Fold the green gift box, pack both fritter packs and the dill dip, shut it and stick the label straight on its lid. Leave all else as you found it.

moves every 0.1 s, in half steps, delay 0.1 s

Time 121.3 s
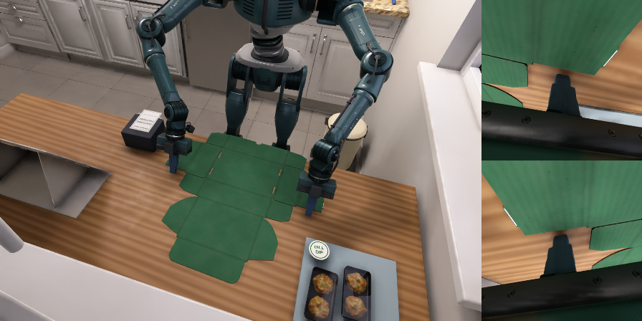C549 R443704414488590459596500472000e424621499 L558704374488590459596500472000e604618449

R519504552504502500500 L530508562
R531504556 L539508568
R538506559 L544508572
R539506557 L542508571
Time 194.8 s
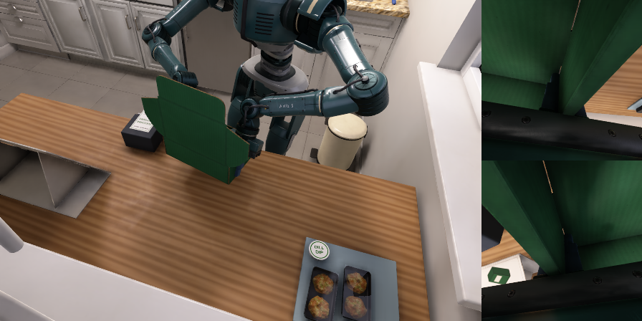C549 R446683425478590461587500450009e424632513 L499682395477589460587500450010e576602394

R500550500e500546500 L500550500e498546499
R500554500e502550501 L500554500e498550499
R500548500e502546501 L500548500e500546500
R499542502e500542500 L500542500e500544500
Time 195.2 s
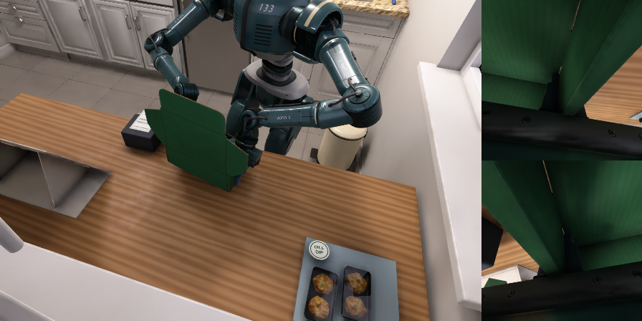C549 R445693425478590462587500450009e424641513 L499692395477589460587500450010e575611394

R499530502e496536499 L500530500e502536501
R500514500e498520499 Le503520499
L500502500
hold
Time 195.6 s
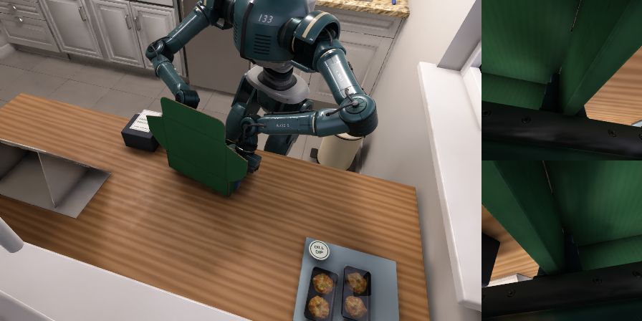C549 R445698425478590461586500450009e424649513 L499697395477589460587500450010e576619394

hold
hold
R512500490500494500490 L516502497500498500490
R526500475500490500500 L534502493500492500500
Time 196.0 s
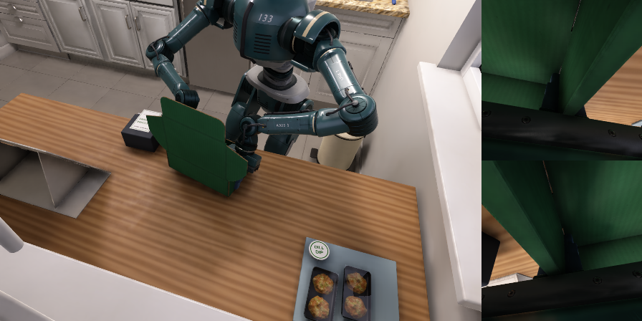C549 R446698425478590461587500450009e424648513 L499698395477589460587500450010e576618394

R543502458502484501500 L554502486502488501500
R554502445502482501500 L568502482503486499500
R560502441500480500500 L575502483503484499500
R557502442500480500500 L572504484503484499500
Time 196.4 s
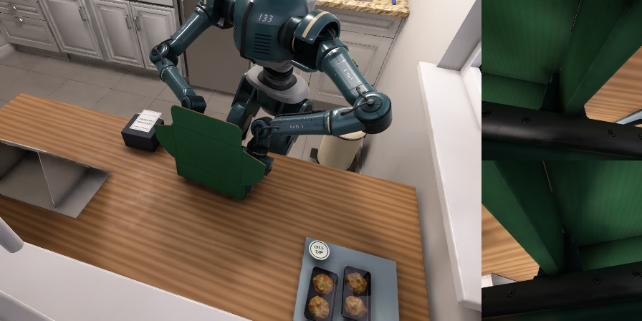C549 R455699415482590460592501460009e430647505 L511698392482589459592501460009e585618396

R548506451497484501500 L560508488503488499500
R537510463499488502526e536504473 L546512491501492498526
R521514478 L527516497501496498500
R507516492498498499500 L511516500
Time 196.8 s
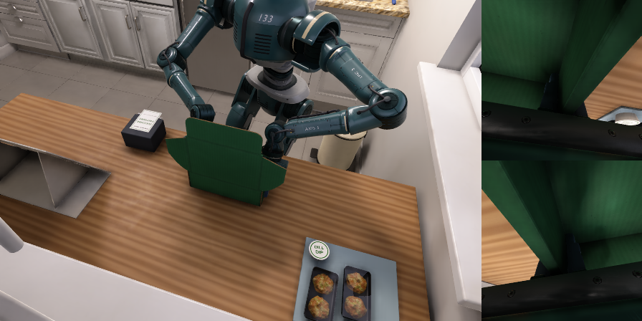C549 R465700406486590459595501470019e438646496 L523700389486589458595500470016e596618400

R498510499
hold
R500494504 L501494503
R501482509 L502482505500500500500
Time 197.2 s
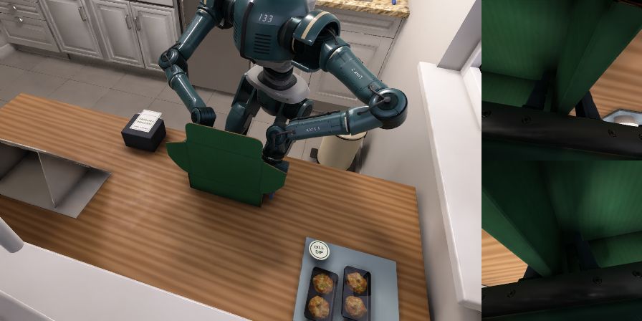C549 R465702406486590459595501470035e440647496 L523701389486590458595500470035e597618401

R504454518 L505452517
R507428528502500501510 L507426526500500500525
R504414536505504498500 L515414529506504496500
R499414538512512491500e478470502 L525418526512510491500
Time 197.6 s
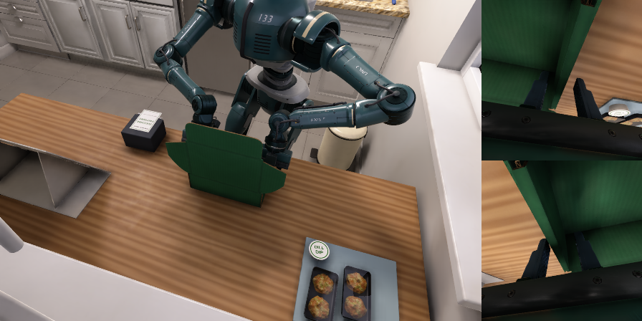C549 R466691410486590459595501470043e436644497 L525690393486590459595500469043e601616403

R484422543520522486500e485474499 L537426516518516485500
R471432549524530481500 L548440503524520481536
R457440565519534483500 L563454474519516483500
R447450581510534489500 L575468447510506491500
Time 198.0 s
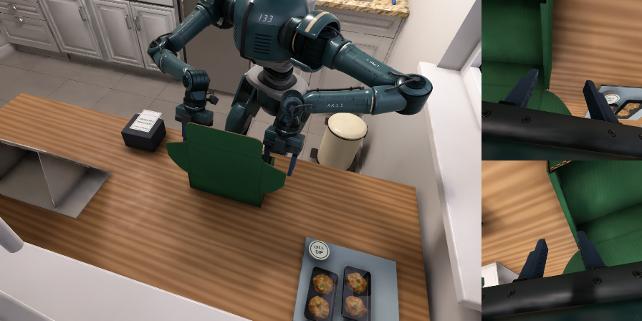C549 R462674420491596473589495454045e431638498 L533675396491596473590496457074e611613409

R438454594502534494500 L583478424502496494500
R433458601497534497500e432482586 L583486409496492499500e542514547
R430460602494534498500e429458595 L576490398494490500500
R430458602494534498500e437456601 L569490393492490499500
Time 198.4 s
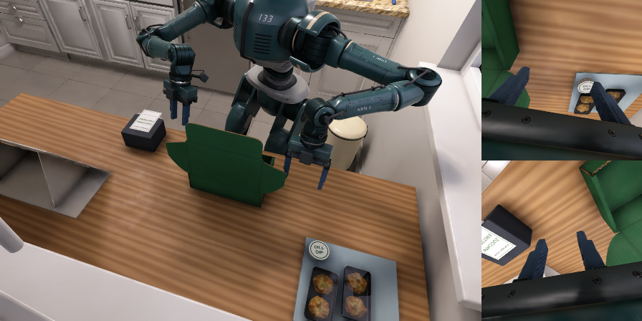C549 R449665440489596475575492434045e419635512 L550671379494596474591495459093e622614420

R433458601496534499500e449460605 L562490391492490499500
R430458602496534499500e460458609 L557492385492488499500
R430460602496534499500e468462616 L554492381492488499500
R430460602494534498500 L552492381492490499500
